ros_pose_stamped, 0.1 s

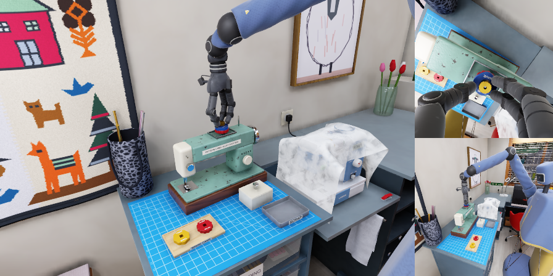R 774 117 1124, 0 0 -100, 48 -88 0, 27, tips 0 -26 176, 15 24 178, -15 24 178. Camera -26 539 1447, 84 -38 -40, -44 -90 -7
pose: {position: {x: 0.7736, y: 0.1172, z: 1.1242}, orientation: {x: -0.969, y: -0.247, z: 0.001, w: 0.002}}
gripper: {position: 0.0273}
thumb: {thumb_x: 0.0000, thumb_y: -0.0260, thumb_z: 0.1762}
index: {index_x: 0.0152, index_y: 0.0240, index_z: 0.1782}
middle: {middle_x: -0.0152, middle_y: 0.0236, middle_z: 0.1779}

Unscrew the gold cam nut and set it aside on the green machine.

pose: {position: {x: 0.7748, y: 0.1169, z: 1.1239}, orientation: {x: -1.000, y: -0.014, z: 0.001, w: 0.003}}
gripper: {position: 0.0277}
thumb: {thumb_x: 0.0000, thumb_y: -0.0258, thumb_z: 0.1770}
index: {index_x: 0.0152, index_y: 0.0249, index_z: 0.1781}
middle: {middle_x: -0.0152, middle_y: 0.0246, middle_z: 0.1778}
